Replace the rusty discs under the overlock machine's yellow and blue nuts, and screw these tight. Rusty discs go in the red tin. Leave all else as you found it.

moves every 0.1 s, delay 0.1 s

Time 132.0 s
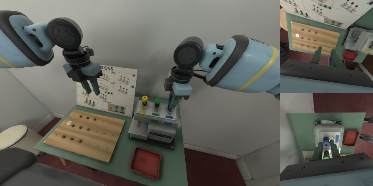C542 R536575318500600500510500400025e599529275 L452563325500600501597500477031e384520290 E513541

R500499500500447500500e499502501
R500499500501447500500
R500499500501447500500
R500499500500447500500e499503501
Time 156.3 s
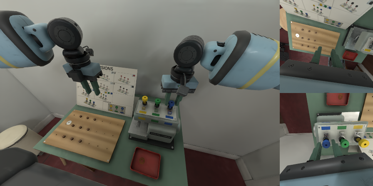C542 R536574318500600501401500512033e599524274 L452563325500600501597500477031e384520290 E513541

R500500500500548501500
R500499500500529500500
R500500500500510500500
hold
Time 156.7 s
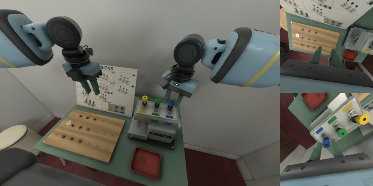C542 R536573318500600500422500563033e598522274 L452562325500600501597500477031e384520290 E513541

hold
hold
R500500500500499500485
hold
R500500500500500500500
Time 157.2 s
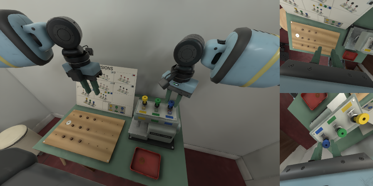C542 R536573318500600500422500563025e598522274 L452563325500600501597500477031e384520290 E513541

hold
R500500500500488500500e499497500
R500500500500467500500
R500500500500452500500
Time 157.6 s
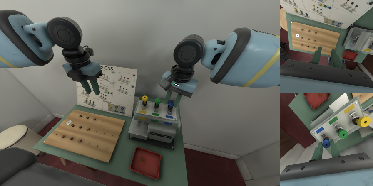C542 R536574318500600500414500551025e598522274 L452563325500600501597500477031e384520290 E513541

R500500500500448500500
R500500500500447500500e500504501
R500500500500447500500
R500500500500447500500
